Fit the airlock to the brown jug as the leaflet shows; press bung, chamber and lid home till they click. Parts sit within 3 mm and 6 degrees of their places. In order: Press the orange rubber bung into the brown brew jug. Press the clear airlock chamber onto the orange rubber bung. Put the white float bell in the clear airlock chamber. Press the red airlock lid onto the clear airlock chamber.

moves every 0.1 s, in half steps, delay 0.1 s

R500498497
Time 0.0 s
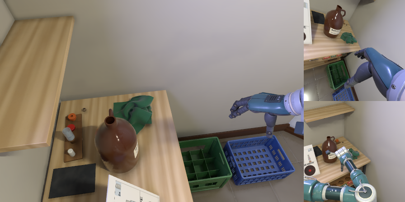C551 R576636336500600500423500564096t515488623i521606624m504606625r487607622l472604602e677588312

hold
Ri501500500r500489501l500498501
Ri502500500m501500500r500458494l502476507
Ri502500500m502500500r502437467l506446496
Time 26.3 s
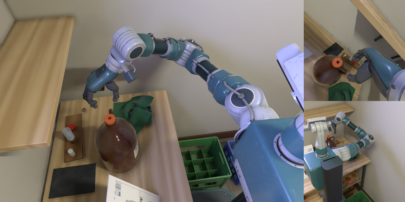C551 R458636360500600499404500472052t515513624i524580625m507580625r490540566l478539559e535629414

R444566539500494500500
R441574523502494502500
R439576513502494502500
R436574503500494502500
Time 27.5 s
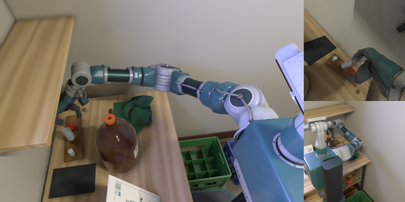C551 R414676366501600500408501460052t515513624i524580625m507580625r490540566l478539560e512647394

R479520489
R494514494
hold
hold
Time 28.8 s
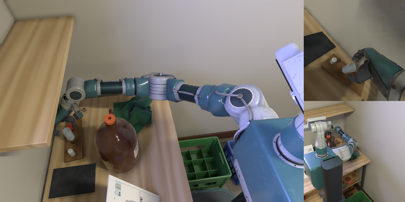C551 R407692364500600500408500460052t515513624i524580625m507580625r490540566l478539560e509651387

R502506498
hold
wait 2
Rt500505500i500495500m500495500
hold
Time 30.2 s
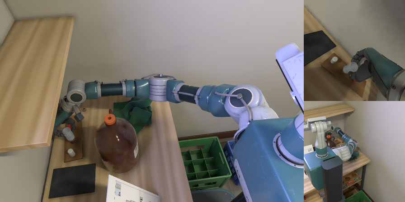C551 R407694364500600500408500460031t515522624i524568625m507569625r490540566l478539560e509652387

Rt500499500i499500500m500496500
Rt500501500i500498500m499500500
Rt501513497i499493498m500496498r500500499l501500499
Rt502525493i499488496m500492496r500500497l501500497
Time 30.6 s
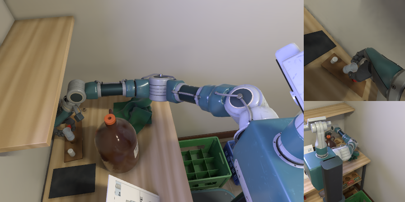C551 R407694364500600500408500460030t515522624i524566626m506566625r490540566l478539560e509652387

Rm500491497
Ri498488497m499490497r500500497l501500497
R504490498i498488497r500500497l501501497
R504474498
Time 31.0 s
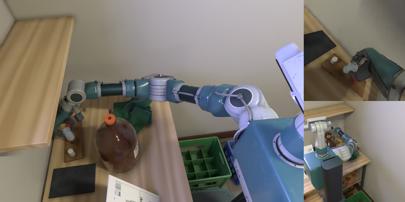C551 R407694364500600500408500460026t515525624i524565625m506566625r490540563l479539557e509652387

R506456498i498488496r500500497l500500498
R514440497r500501497l500500498
R538434494
R567434486
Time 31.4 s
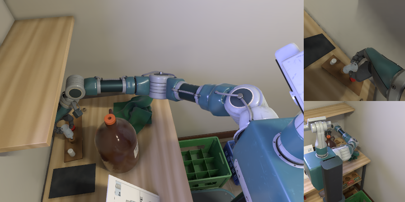C551 R408686363500600500408500460025t515525624i524564625m506566625r490540559l479539554e509649389

R587438485498498500500t502524493i498488496m500490496r500501498l500501499
R596440489t503527491i497486495m500489495
R592438495500496498500t503530490i497485495m500487495l500501499
R584430502500494498500i497484494r500501499l500501499
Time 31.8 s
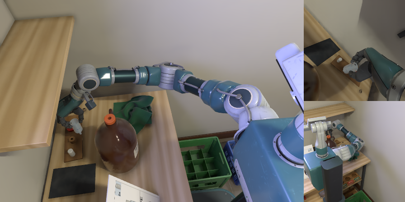C551 R424672361499600500409499460025t515525624i524564625m506566625r490541557l478540552e520646400

R575420510500492498500m500487495e542456542
R567414517500492498500t503530489r500501499
R559408519500492498500
R553404519500490498500
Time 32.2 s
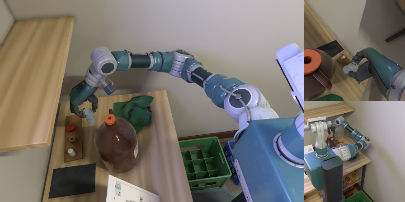C551 R440655363499600500411499455025t515525624i524564625m506565625r490542556l478541551e529638409

R549402515500490498500
R547400512500490498500
R548400501500492498500
R549404485500492500500
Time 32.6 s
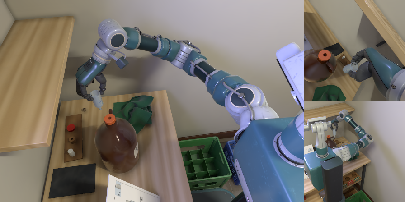C551 R451634367499600500414500449025t515525624i524565625m506566625r490543556l478541551e531630412

R546418460500492500500
R540442432500492500500
R532468420500494498500
R524484429500496498500
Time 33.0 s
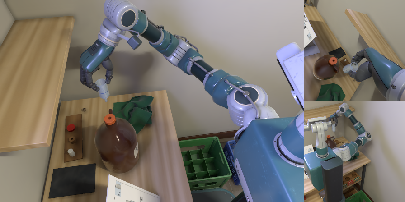C551 R460617359499600500417499444025t515525624i524565625m506566625r490543556l478541551e525626409

R517492445
R514494461500498500500
R509496476
R505498488
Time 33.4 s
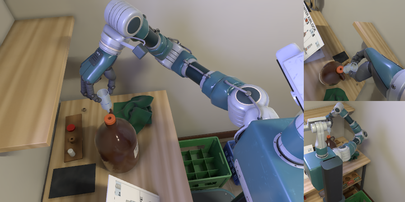C551 R464614347500600500418500442025t515525624i524565625m506566625r490543556l478541551e518625405

hold
hold
hold
R502508496
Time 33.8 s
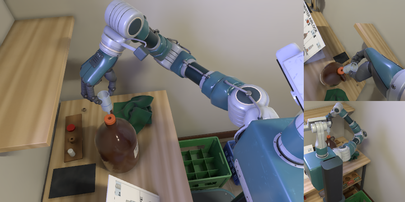C551 R464614346500600500419500442025t515525624i524565625m506566625r490543556l478541551e517625404

R500516494
R500520494
R502520496
R502516498498500502500
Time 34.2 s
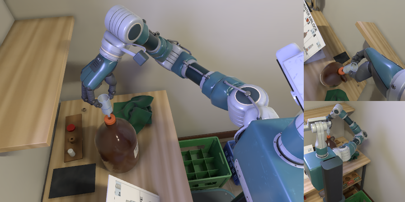C551 R464618345500600500419500442025t515525624i524565625m506566625r490543556l478541551e518627405

R502512498
R502514496
R502516496
R502516498
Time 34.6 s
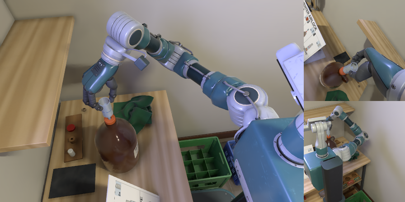C551 R464622345499600499419499442025t515525624i524565625m506566625r490543556l478541551e521628406

R504516498
R504516498
R502514498
R502516498
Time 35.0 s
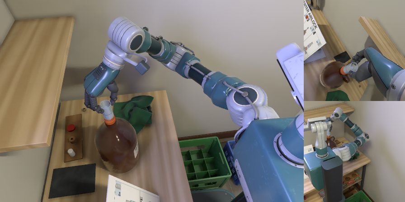C551 R464625345499600499419498442025t515525624i524565625m506566625r490543556l478541551e523630407

R502520498
R500522498
R500522498
hold
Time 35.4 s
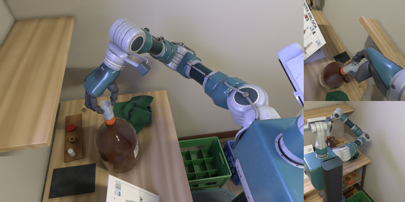C551 R464625345498600499418498442025t514525624i524564625m506565624r490543556l478541551e524630408

hold
R500514498
R500506498
R500498498
R502492498
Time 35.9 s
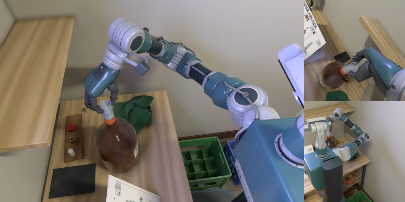C551 R464625345499600499419499442025t515525624i524564625m506565625r490543556l478541551e523630407

R502492496
R502494496500500500500
hold
hold
R504498498
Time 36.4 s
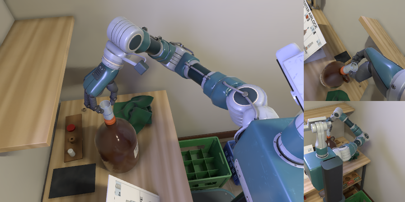C551 R464625345500600499419500442025t515525624i524564625m506565625r490543556l478541551e522630407

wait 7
Rt502522494i498489497m500491496
Rt500506499i500497499m500497499
Rt500499500i500501500m500501500
Rt500499500i500501500m500501500
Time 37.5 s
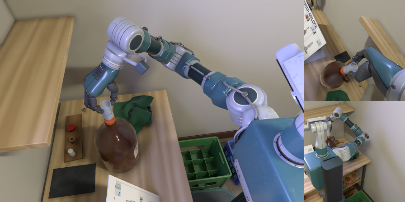C551 R464625345500600499419499442028t515523624i524566625m506566625r490543556l478541551e522630407

Rt500499500i500502500m500502500
Rt500498500i500502500m500502500
Rt500495500i500507500m500506500r500499502l500499501
Rt500493500i500509500m500509500r500499504l500499503
Rt500495500m500507500
Rt500498500r500499506l501499506
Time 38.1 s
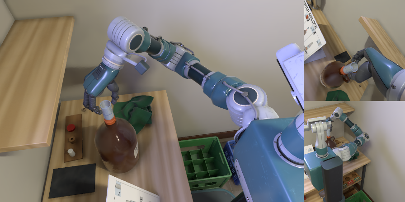C551 R464624345500600499419499442040t515518624i524573626m506573625r490542558l478541552e522630407

hold
Rr499500504
R502496498r500500502l500500502
R502478498r500500502
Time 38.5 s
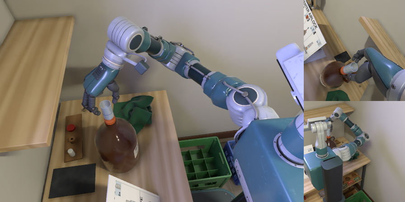C551 R464625345500600499419499442045t515516624i524576625m506577625r490541564l479540558e522630407

R502460498
R504444506
R507444524e502464506
R515470559500498500500e548470534
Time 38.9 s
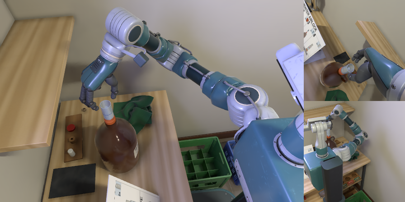C551 R464617346500600499419499442045t515516624i524576625m506577625r490541565l478540559e519627405

R521504591e587488552
R521532601498496498500e605500553
R515552593498494498500e613494546
R508566582498496498500
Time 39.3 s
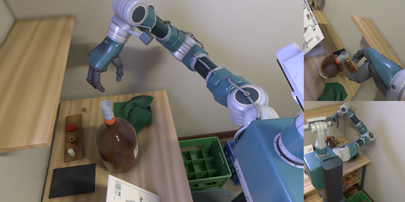C551 R467616363500600498420499440045t515516624i524576625m506577625r490541566l478540559e534623414

R504574574498496498500
R495582564498494500500
R487592551498494500500
R476598537496496500500
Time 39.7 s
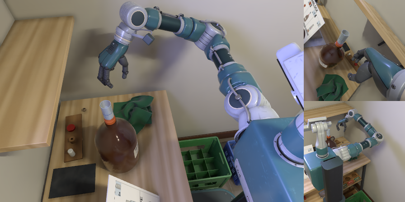C551 R468633380501600497422499437045t515516624i524576625m506577625r490541566l478540559e557613420

R465600524496496498500
R456596506498496498500
R445592489498494500500
R436580471498494500500
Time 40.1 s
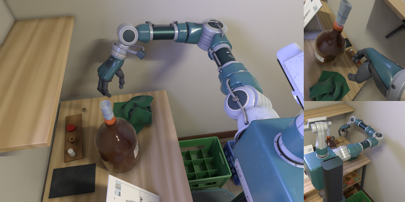C551 R460654386502600494424498435045t515516624i524576625m506577625r490541566l478540559e555616420

R430570456498494500500
R425558444e416572462
R425548438500496500500e417562454
R424538434498496500500e413554446
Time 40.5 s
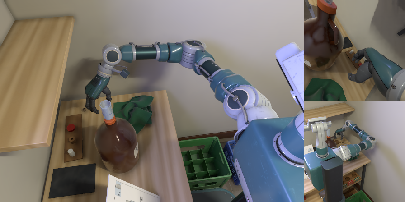C551 R445671378504600492427497432045t515516624i524576625m506577625r490541566l478540559e538634414

R422536430498496500500
R422532428500496502500
R424532428500496502500
R428532432498496500500
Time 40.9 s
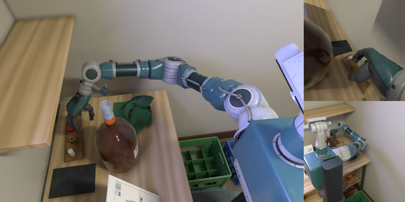C551 R428680363505599491429497429045t515516624i524576625m506577625r490541566l478540559e520644401

R435534437
R449536449
R464534462500500502500
R479530477
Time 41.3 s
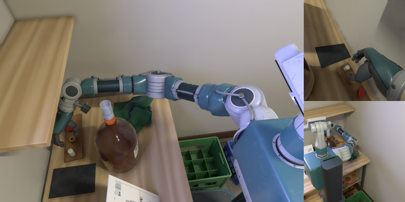C551 R413689350506599490431497428045t515516624i524576625m506577625r490541566l478540559e506648386

R491522488
R500512496
hold
hold
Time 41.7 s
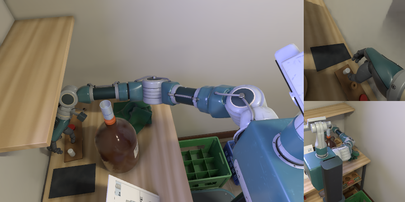C551 R410694347506599490431497428045t515516624i524576625m506577625r490541566l478540559e503649381

hold
hold
R502498500
R502496502
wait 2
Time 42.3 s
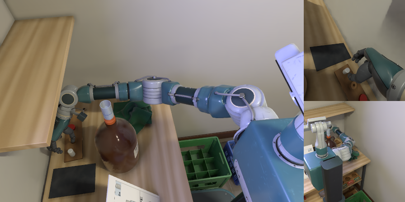C551 R410694347505599490431497428045t515516624i524576625m506577625r490541566l478540559e503649381

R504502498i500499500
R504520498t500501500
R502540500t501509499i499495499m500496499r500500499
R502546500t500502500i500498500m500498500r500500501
